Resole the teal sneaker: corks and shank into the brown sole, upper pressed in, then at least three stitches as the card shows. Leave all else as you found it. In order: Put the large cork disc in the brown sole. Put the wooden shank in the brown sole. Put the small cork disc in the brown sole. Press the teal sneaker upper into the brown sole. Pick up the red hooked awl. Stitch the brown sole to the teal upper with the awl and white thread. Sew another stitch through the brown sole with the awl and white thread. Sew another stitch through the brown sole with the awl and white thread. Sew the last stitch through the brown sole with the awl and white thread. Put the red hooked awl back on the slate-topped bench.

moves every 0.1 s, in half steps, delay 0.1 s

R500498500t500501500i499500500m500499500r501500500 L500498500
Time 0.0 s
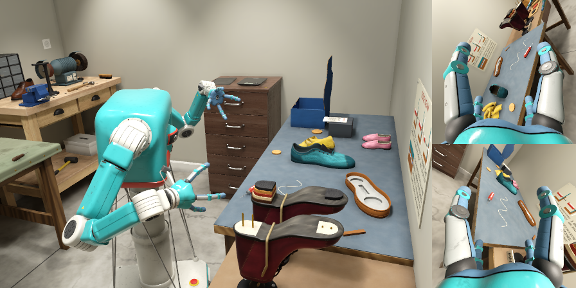C521 R482631497566517573574504433126t500427623i572500623m500572623r428500623e388656481 L498606645538516409408511463126t500573623i573500623m500427623r427500623e441654718

R511496505493500497500t500509500i491500500m500491500r509500500
R529494514485498496500t500512500i488500500m500488500r512500500
R548492523475498493500t500511499i489500499m500489499r511500499
R561492528467498491500t500508499i490500499m500490499r510500499
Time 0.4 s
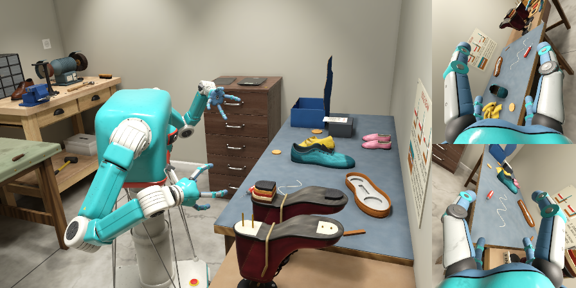C521 R486630499566522572574497433111t500437624i562500624m500562624r438500624e390656479 L498606645538516409408511463126t500573623i573500623m500427623r427500623e441654718

R568490536464498491500t500506500i489500500m500489500r511500500
R575490545464496491500t500505500i488500500m500488500r512500500
R578490553464494491500t500505500i488500500m500488500r512500500
R577490559464494491500t500506500i488500500m500488500r512500500
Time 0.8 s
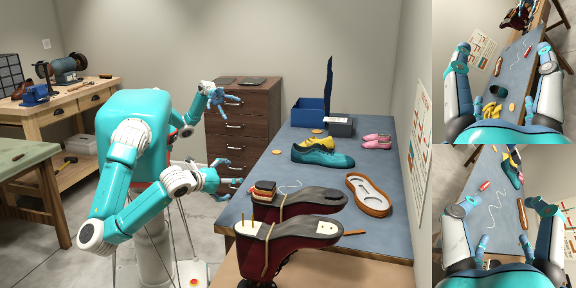C521 R502629507566536566575475439090t500445623i549500623m500549623r451500623e405652469 L498606645539516409408511463126t500573623i573500623m500427623r427500623e441654718

R570490566465494492500t500508500i488500500m500488500r512500500
R563490573467494494500t500509500i488500500m500488500r512500500
R554490582468494493500t500509500i488500500m500488500r512500500e615456484
R547490586468492493500t500511500i488500500m500488500r512500500e621460499
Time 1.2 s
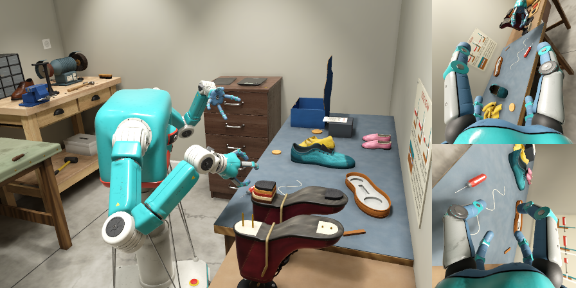C521 R517628522565549559576456452067t500455623i536500623m500536623r464500623e427642460 L498606645539517409408511463126t500573623i573500623m500427623r427500623e441654718

R536490592468490496500t500512500i488500500m500488500r512500500
R524490595468490496500t500512500i488500500m500488500r512500500
R512490599465488495500t500512500i487500500m500487500r513500500
R503488600465488495500t500512500i494500500m500494500r506500500
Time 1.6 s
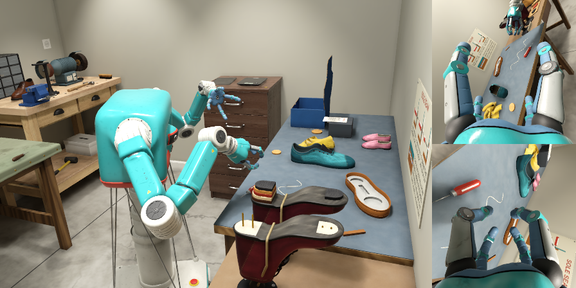C521 R525626542563559550577444470039t500469623i522500624m500522624r478500624e454633462 L498606645539517409408511463126t500573623i573500623m500427623r427500623e441654718

R498488592465486495500t500512500i494500500m500494500r506500500
R492490581464486498500t500512500
R493490571466484499500t500508496i484500493m500484493r516500493
R497488570466484499500t500503500i498500500m500498500r502500500
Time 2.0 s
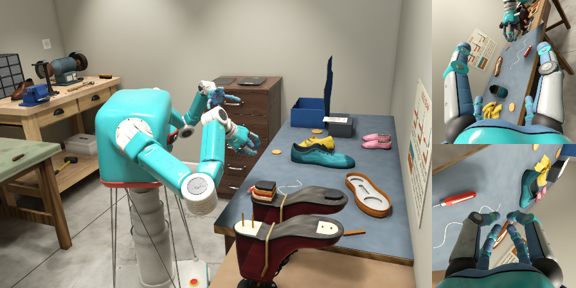C521 R524625561560570538577437493017t500484623i515500624m500515624r485500624e480624476 L498606645539517409408510463126t500573623i573500623m500427623r427500623e441654718

R510490571466484499500t500507496i489500494m500489494r511500494
R524490573466484499500t500516492i480500486m500480486r520500486
R528490566468484500500t500501500i499500499m500499499r501500499
R527492554474486501500t500495504i508500504m500507503r492500504
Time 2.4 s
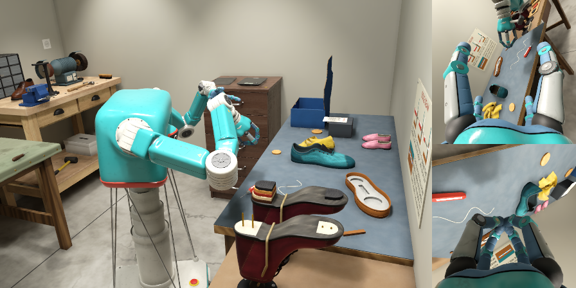C521 R528624576557578526576438519001t500492619i505500619m500507620r495500619e496615495 L498606645539517409408510463126t500573623i573500623m500427623r427500623e441654718

R518494536484492501500
hold
R499496503
hold
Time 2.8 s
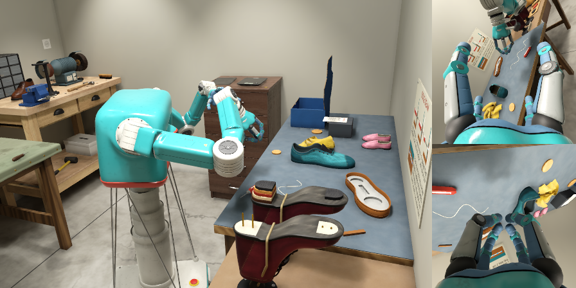C521 R531623582555581521576441529013t500487623i513500623m500513623r487500623e501609505 L498606645538517409408510463126t500573623i573500623m500427623r427500623e441654718

hold
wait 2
R499494498
hold
hold
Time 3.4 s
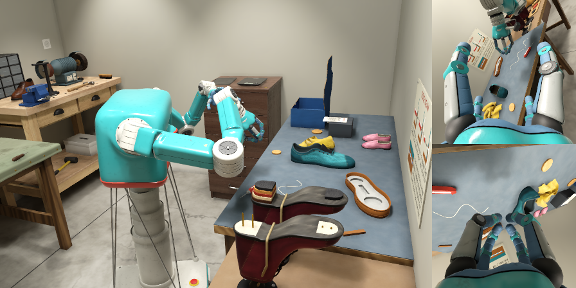C521 R531623582555581521576441529014t500486623i513500623m500514623r487500623e501610505 L498606645538516409408510463126t500573623i573500623m500427623r427500623e441654718

hold
B501500502
B503500509
B505500520
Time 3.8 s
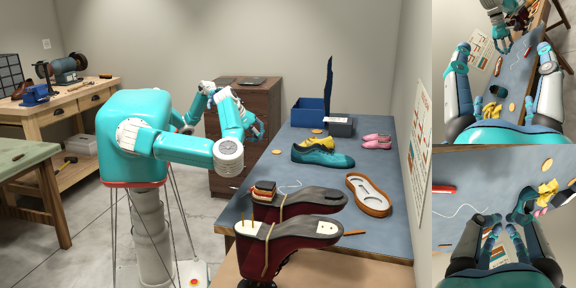C521 R531623582555581521576441529014t500486623i513500623m500514623r487500623e501609505 L498606646539516409408511463126t500573623i573500623m500427623r427500623e441654718

R497498502 B508501531
L496496501 B511502538
L499498503 B513503544
B516504551
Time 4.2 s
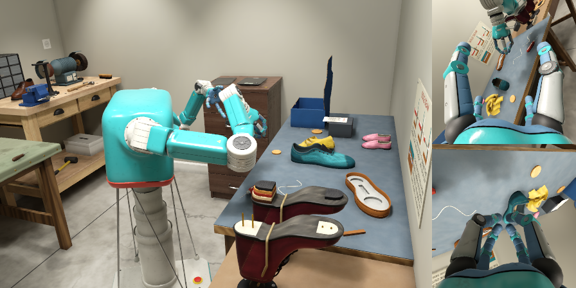C521 R536623594553581526572441536014t500486623i513500623m500514623r487500623e511609513 L497606654547516413412511454126t500573623i573500623m500427623r427500623e434654720

R499498503 B518506555
R502498503500498500500 B520508556
B521510556
B523512555
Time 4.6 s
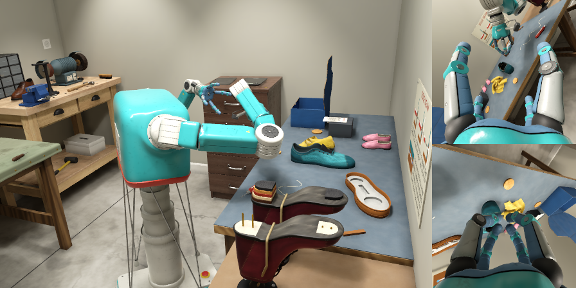C521 R542623621545581537563441551014t500486623i513500623m500514623r487500623e534610535 L491606671565516426424511436126t500573623i573500623m500427623r427500623e416654722

R498498501 B524514557
B525516559
B525518560
B525521558
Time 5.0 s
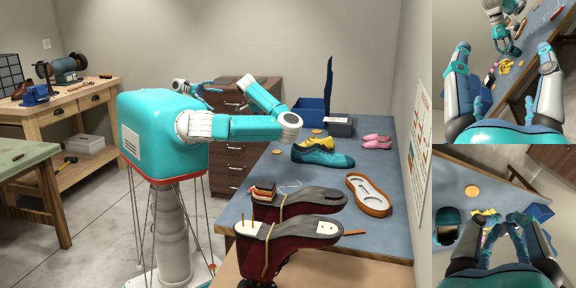C521 R543623651536581547549441564014t500486623i513500623m500514623r487500623e556610566 L482606688580517443441511420126t500573623i573500623m500427623r427500623e398654721

B524523557
L498498501 B523525554
B522527550
B520529545
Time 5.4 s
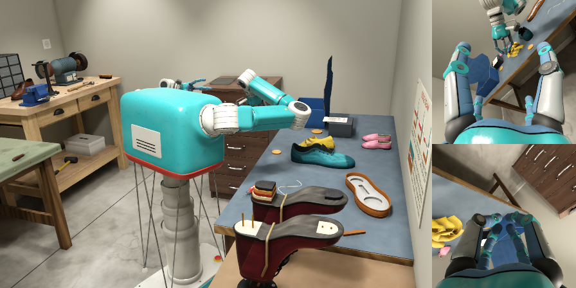C521 R539623681524581554533441574014t500486623i513500623m500514623r487500623e571610601 L471606703591516462460511409126t500573623i573500623m500427623r427500623e381654715

B517531540
B515533533
B512535524
B509537517
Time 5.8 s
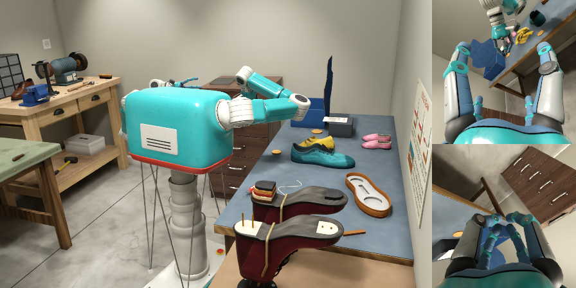C521 R531623704514581557520441578014t500486623i513500623m500514623r487500623e577610632 L460606713596516479477511403126t500573623i573500623m500427623r427500623e369654709

B507538508
R499496496 L501498497 B504540498
L502498499 B500541489
R499496496500502500500 B498541482
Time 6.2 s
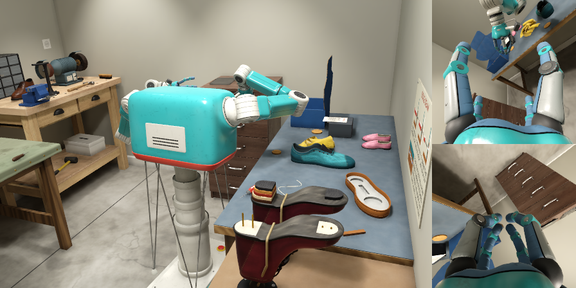C521 R528623713510581558514441580014t500486623i513500623m500514623r487500623e578609647 L457606718598517486484510402126t500573623i573500623m500427623r427500623e364654706

R499496496 B499541479
B502540471
L500498500 B507539454
R503498498 B511538434
